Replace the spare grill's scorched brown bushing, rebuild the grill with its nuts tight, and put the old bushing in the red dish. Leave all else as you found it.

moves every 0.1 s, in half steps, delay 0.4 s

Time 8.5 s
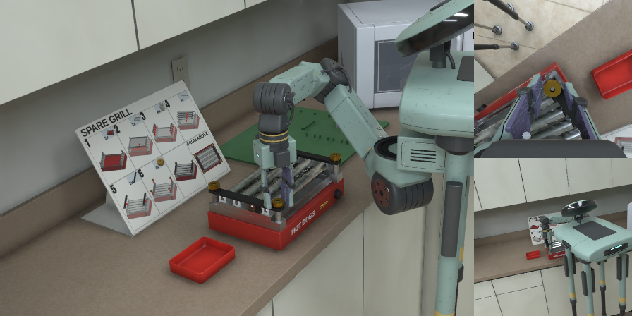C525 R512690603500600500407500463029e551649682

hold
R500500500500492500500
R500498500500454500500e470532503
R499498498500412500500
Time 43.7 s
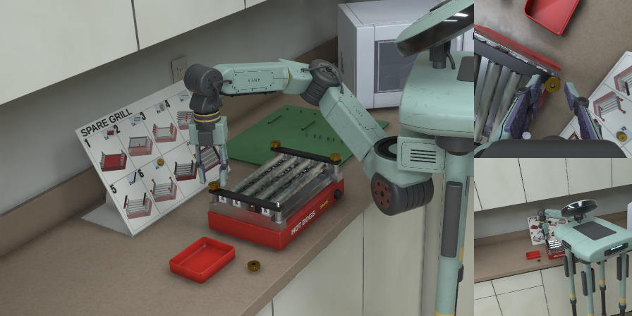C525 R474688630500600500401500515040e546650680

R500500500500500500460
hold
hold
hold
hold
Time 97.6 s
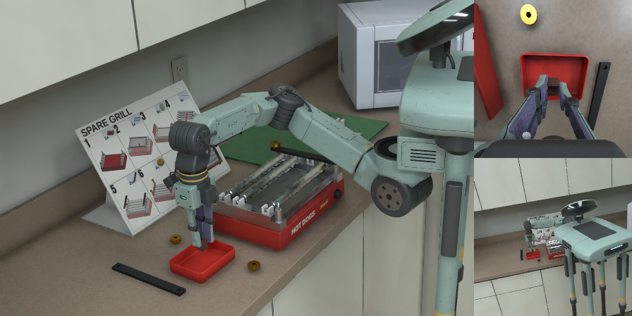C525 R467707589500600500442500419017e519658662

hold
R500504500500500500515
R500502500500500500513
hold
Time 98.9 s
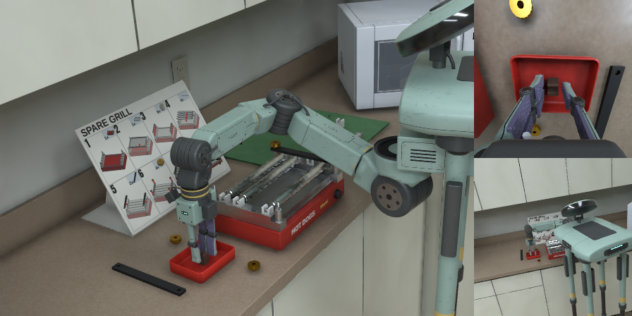C525 R466713590500600500442500419030e519660663

R530418554e542470526
R540438573e554480544
R550464591e564496562
R555482600
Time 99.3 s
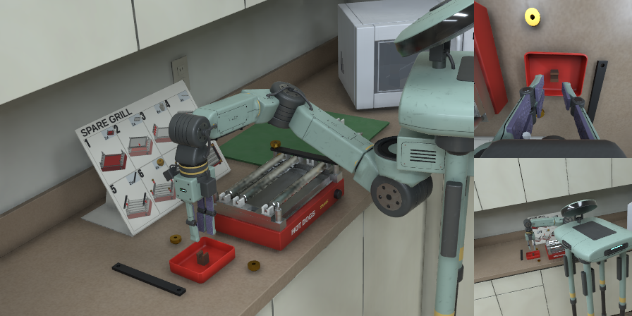C525 R468695592500600500442500419030e523653662

R559494605
R558500603
R559502607
R559502607e583532557
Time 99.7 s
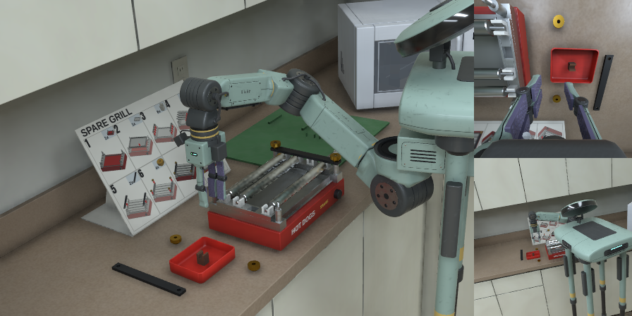C525 R477684607499600500442499419038e536651674

R558502603e592518546
R558502603e604504536
R559500605e606504531
R558500603e607500520
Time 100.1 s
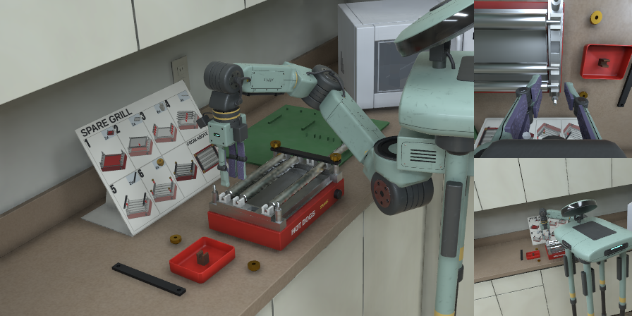C525 R489683629499600499442499419038e553656687

R559502605e605502513
R559502605e606494502
R558500603e596498499
R559500605e595490489
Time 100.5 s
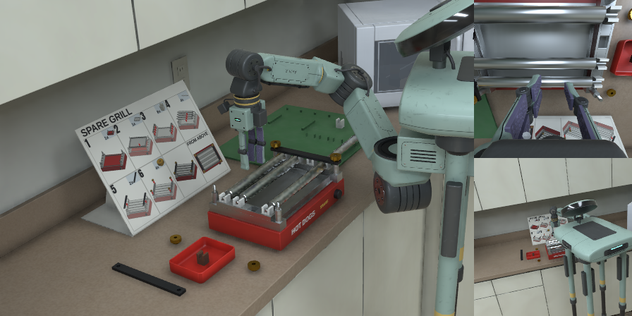C525 R501683650499600499442499419038e575657694

R559500605e583502490
R557500601e573498485
R558502603e568496483
R559502607e558504486
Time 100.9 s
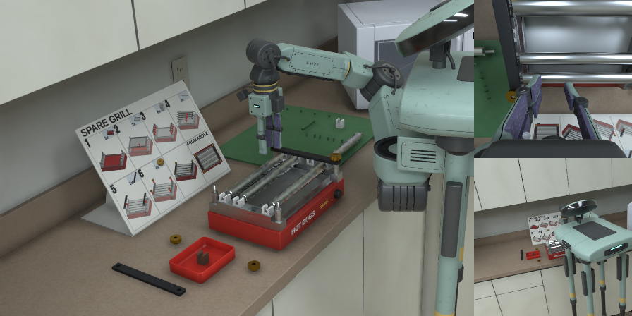C525 R513684671500600499442499419038e596657694

R556504604e550502486
R556510604e545496484
R558512603e538502488
R557514601
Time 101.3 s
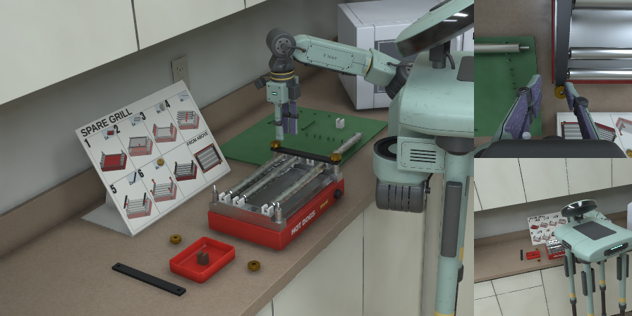C525 R525684693500600499442499419038e610657691

R556518604
R555520600e513506496
R555520600e510492491
R556518602
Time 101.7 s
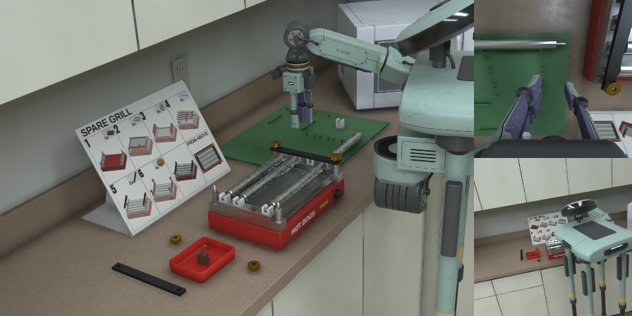C525 R537686714500600499442499419038e618659689

R556518604
R554520603
R554518603
R553518601
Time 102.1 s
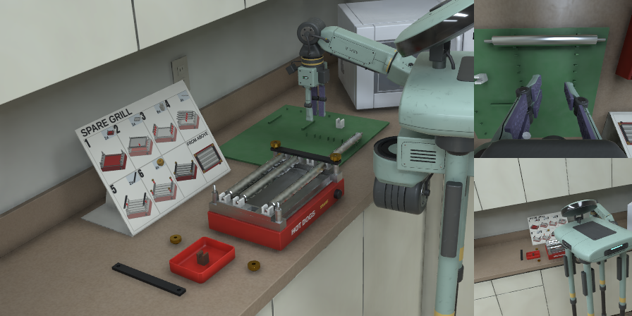C525 R549690735500600499442499419038e619660688

R552520599
R548526592
R536536573
R521546548
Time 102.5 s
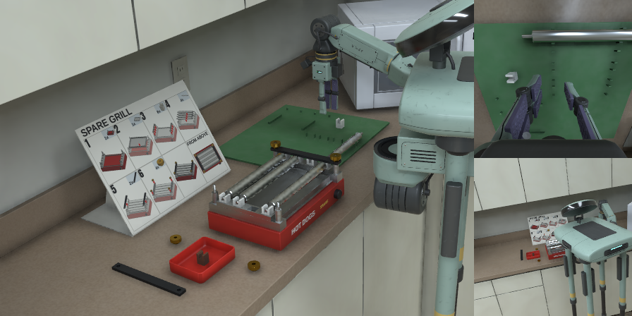C525 R561693756500600499442499419038e614663691

R508546527
R502536512
R499520504
hold
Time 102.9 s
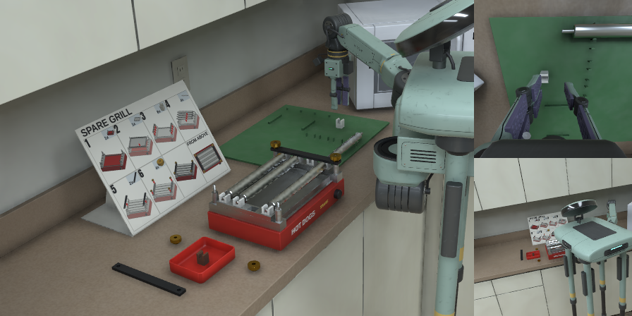C525 R571699772500600499442499419038e607666695

hold
hold
hold
R497508499
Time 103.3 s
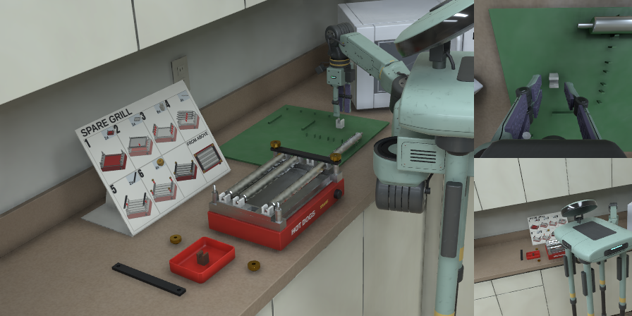C525 R572706775500600499442500419038e607669696

R495516497500498500500
R497524497
R497528499
R499526498
R500522500
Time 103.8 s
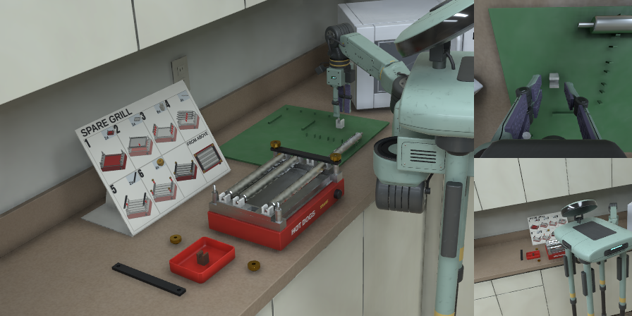C525 R571707775500600500442500419038e608670696

hold
R500504500
hold
R500500500500500500462
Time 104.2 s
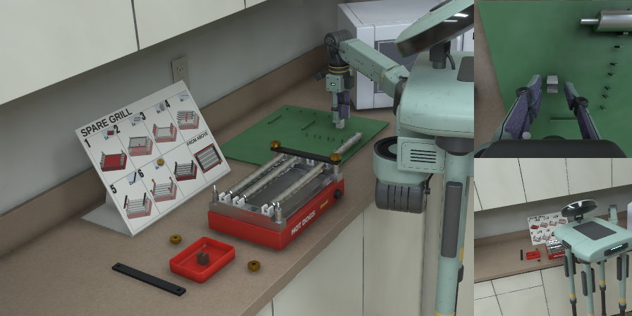C525 R571712774500600500442500418038e610672696

hold
hold
hold
hold
hold
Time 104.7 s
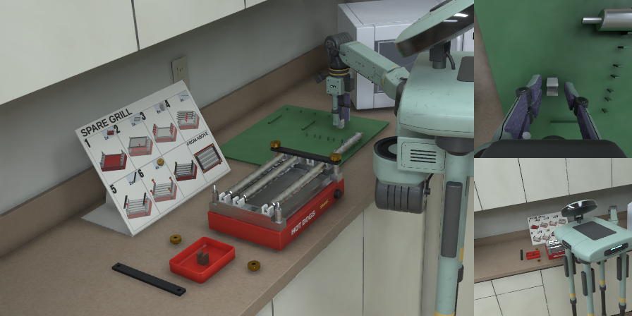C525 R571713774500600500442500418037e610672696

hold
hold
hold
hold
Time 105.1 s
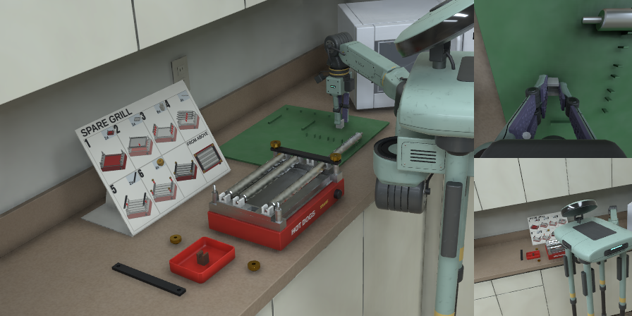C525 R571713774500600500442500418018e610672696

R500496500
R500490500
R500484500
R500482500
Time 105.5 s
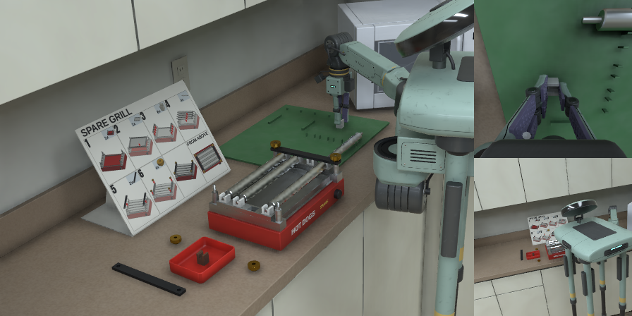C525 R571713774500600500442500418017e610672696

R500486500
hold
hold
hold
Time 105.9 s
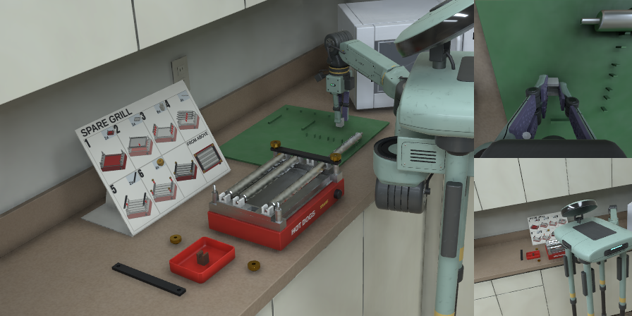C525 R571710774500600500442500418017e609671696

R499488498
R499470496
R493448485
R486436471
R476438445
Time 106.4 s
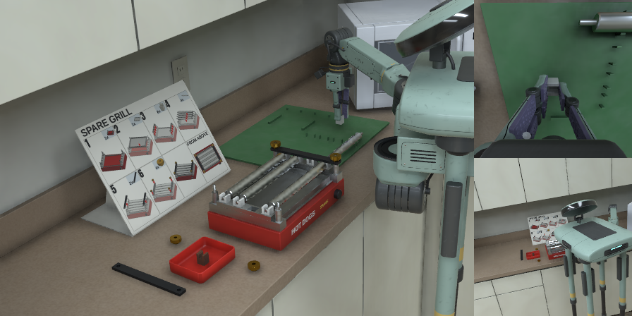C525 R571709774500600500442500418017e609670696

R465452423
R460466406
R455472397
R451474392
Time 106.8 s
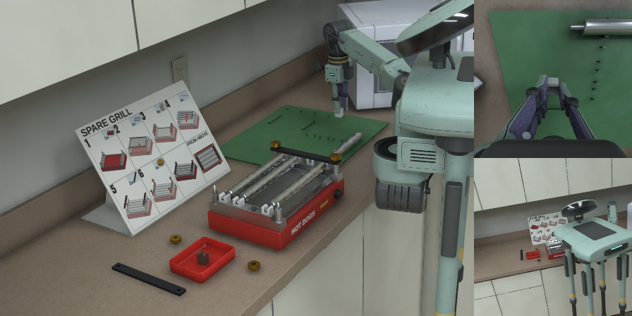C525 R569698770500600500442500418017e610664693

R451476394
R451476392
R451476394
R451476394e505496496
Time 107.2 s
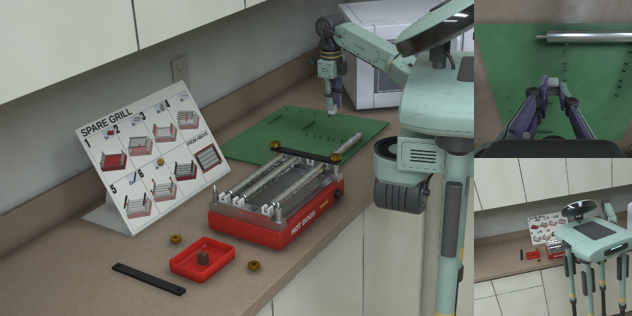C525 R560691751501600501442501418017e620660688

R451476392e498498501
R451478392e491500505
R451478392e482500508
R451482394e476500512
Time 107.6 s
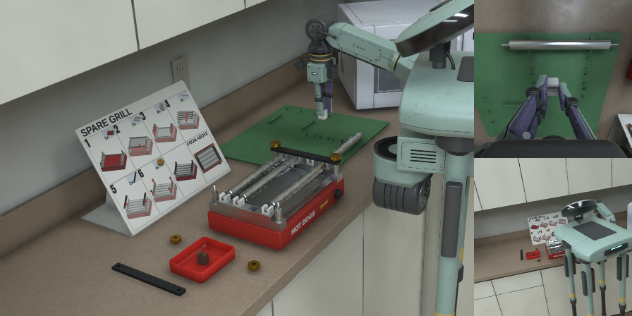C525 R550686729501600501442501418017e623657685

R448486391e468496512
R450490390e461498517
R450494390e455498516
R448496391e445500520
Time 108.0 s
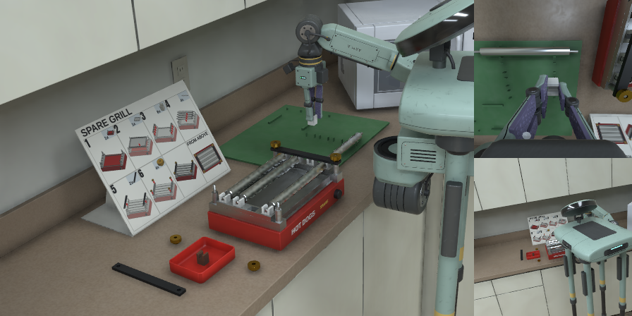C525 R541682707500600501442501418017e620656686

R448498389e435502521
R448500391e430496516
R450500390e424492512
R450500390e418486507
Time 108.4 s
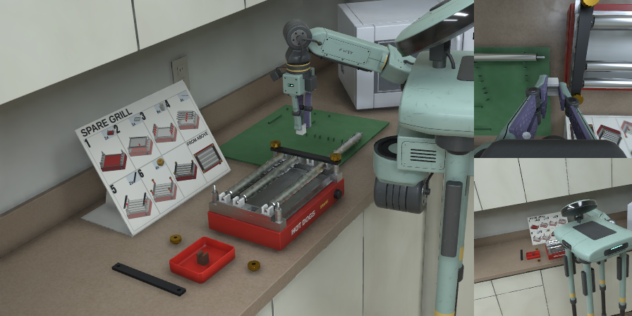C525 R529680682500600501442501418017e611655689

R450500390e414480500
R448500391e417468489
R448500389e419458477
R450498390e409470477
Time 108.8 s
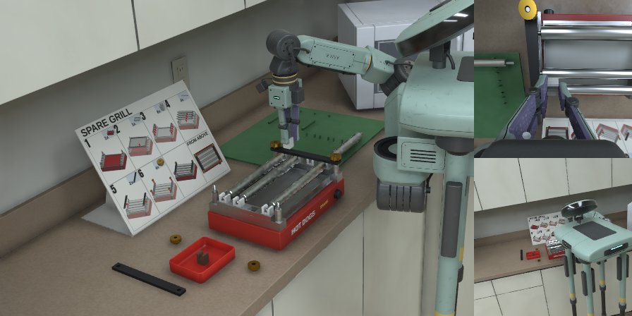C525 R520680663501600501442501418017e596653692

R450498388e393488480
R449500392e380504479
R454502401e385510474
R463510417e400518477
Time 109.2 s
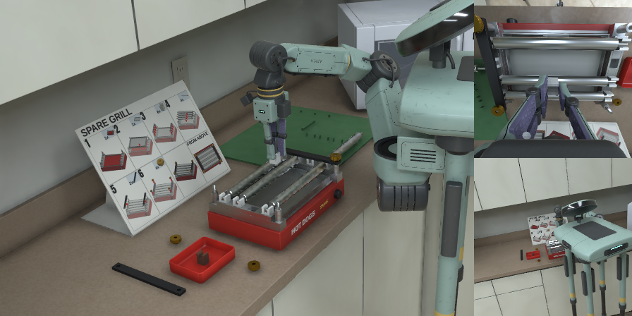C525 R510680641501600501442501418017e578646688

R472522440e433516481
R483540468e467516494
R493554485e487520504
R498552494e495522512
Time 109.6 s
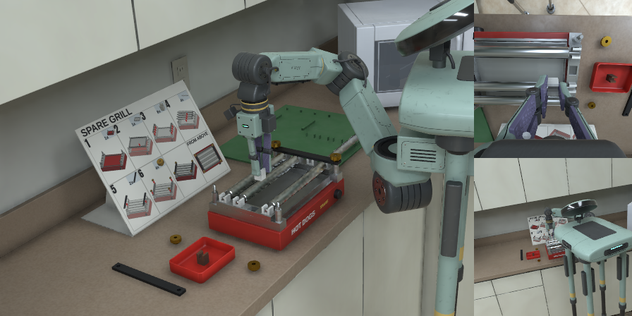C525 R501680619501600500442501418017e555647683

R499538498
R498518501
hold
hold
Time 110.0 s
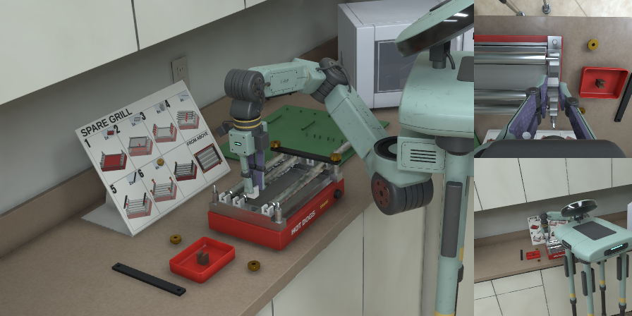C525 R498689613500600500442500418017e550651683

hold
R500502500
R499504503
R499508503
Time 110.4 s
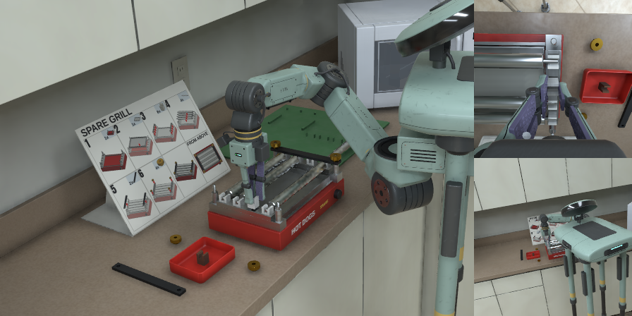C525 R498692613500600500442500418017e550652684

R498510501
R500512500
R500514500
R500514500
R500510500
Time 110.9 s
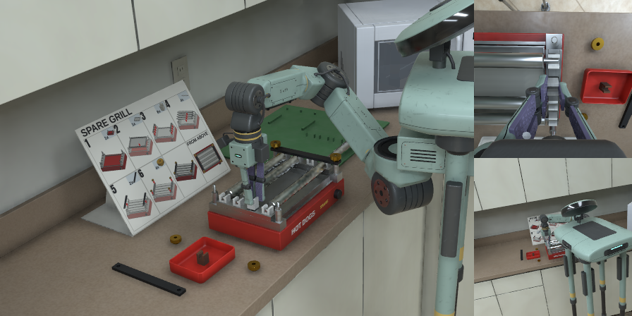C525 R497694613500600500442500418017e550652684

R500506500
hold
hold
R500502500500500500515
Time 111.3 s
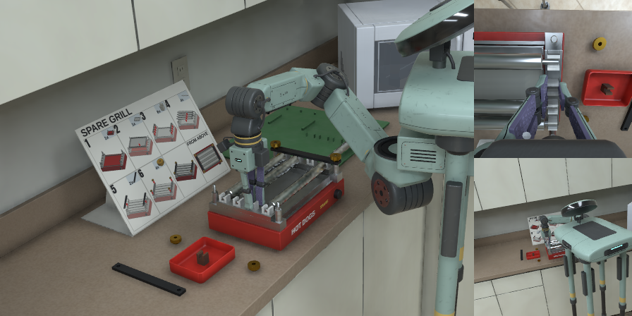C525 R497696613500600500442500418017e550653684

R500502500500500500511
hold
hold
hold
hold
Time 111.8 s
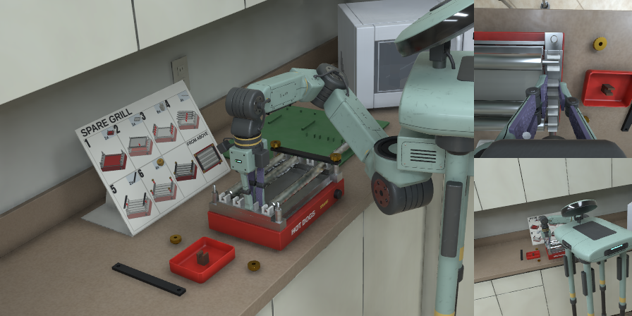C525 R497696613500600500442500418021e550653685

R500492500
R500480500
R500462500
R501446502
R505444509500496500510
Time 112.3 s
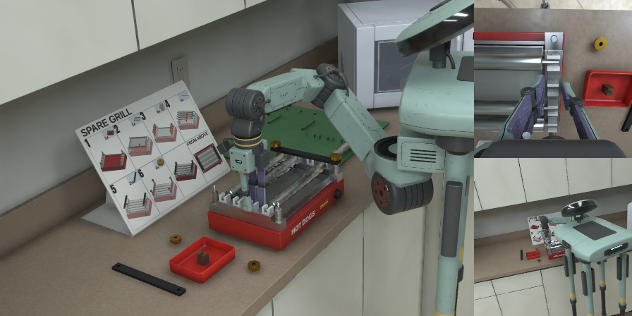C525 R497696613500600500442500418028e550653684

R514462523500488500500
R527482544500476500500
R541496569500464500500e541548544
R554500590502458499500e568548550
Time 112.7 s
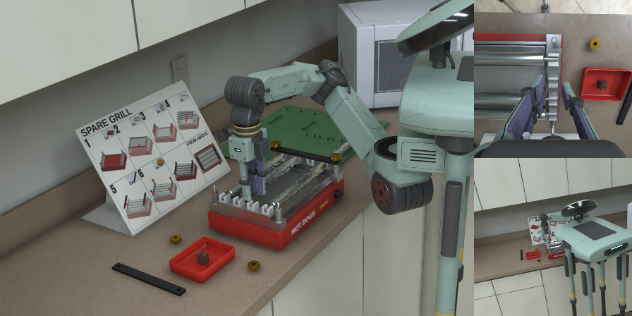C525 R498687614500600500443500418029e551650683

R559500599502456499500e601526541
R564500601502456499500e629506530
R563500600499456498500e634500518
R562500602499456498500e635500507
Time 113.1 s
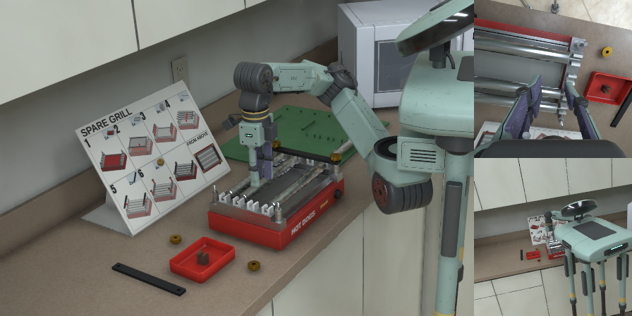C525 R505684627500600499463499407038e560657690

R562500604502456499500e629500497
R564500603502454499500e624502488
R564500603502454499500e617500478
R562502604502454499500e608496470
